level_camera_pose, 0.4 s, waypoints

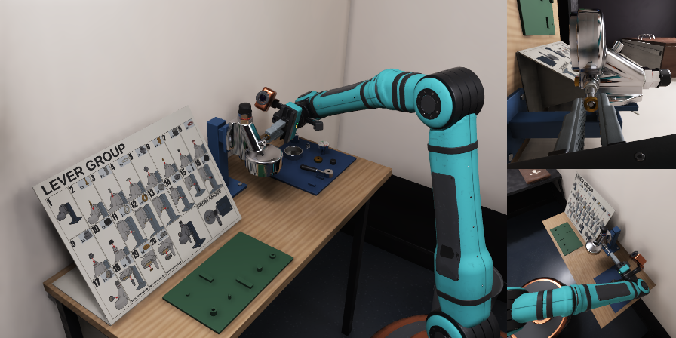R 40 736 1303, -60 0 -80, 18 -98 -13, 16. Base. Camera 906, 0 55 84, 100 1 0
R510684576440500420518402487016 B500500500

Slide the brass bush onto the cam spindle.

R507684572440500420518402487000
